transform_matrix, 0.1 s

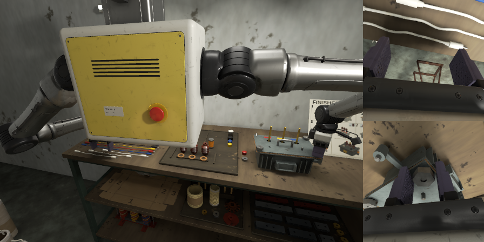R 331 -617 127, 0 0 -100, -88 47 0, 37. L 311 440 61, 0 0 -100, 0 -100 0, 94. Base. Camera -451 -207 573, 90 22 -38, 22 -97 -4
right matrix: -0.471 -0.882 -0.003 0.331 -0.882 0.471 0.002 -0.617 0.000 0.004 -1.000 0.127; gripper: 0.037
left matrix: 1.000 0.000 0.000 0.311 0.000 -1.000 0.000 0.440 0.000 0.000 -1.000 0.061; gripper: 0.094
base: 0.000 0.000 0.000

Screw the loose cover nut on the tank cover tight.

right matrix: 0.017 -1.000 -0.004 0.332 -1.000 -0.017 0.000 -0.617 0.000 0.004 -1.000 0.127
